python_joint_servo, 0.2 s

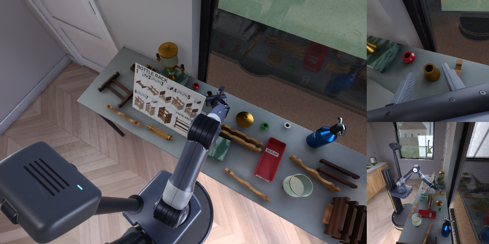R joints -15 55 79 -91 -27 -112, 659 263 914, 50 60 -62, 76 -65 -1, 57. Torso joints 518. Base. Camera 138 -47 1934, 25 29 -92, 68 -73 -4
arm.servo_j([-0.259, 0.955, 1.378, -1.589, -0.464, -1.952])
arm.gripper.move(0.057)
torso.move(0.518)
base.move(0.000, 0.000, 0.000)

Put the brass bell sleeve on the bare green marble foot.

arm.servo_j([-0.293, 1.055, 1.270, -1.566, -0.442, -1.948])
